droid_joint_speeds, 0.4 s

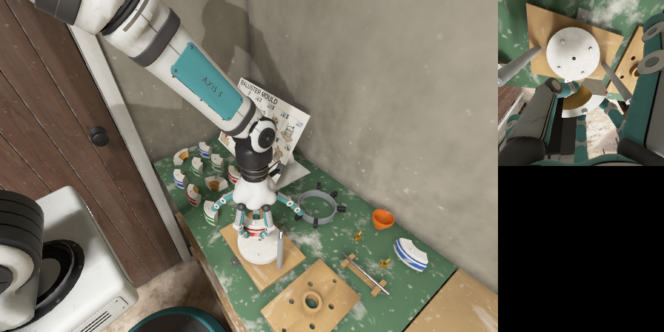R joints 13 20 124 -10 42 135, 445 -115 142, -12 -9 -99, -75 -64 15, 42, tips 0 -19 147, 111 -36 130, 20 28 147, -20 28 147, -112 -36 129. Torso joints 733. Base. Camera 207 -376 645, 50 56 -66, 71 -70 -6

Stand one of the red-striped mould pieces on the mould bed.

[0.06, 0.35, -0.01, -0.09, -0.33, 0.11, 0.82, 0.000, 0.000, 0.000, 0.000, 0.000, 0.000, 0.000, 0.000, 0.000, 0.000, 0.000, 0.000, 0.000, 0.000, 0.000, 0.000, 0.000, 0.000, 0.000]
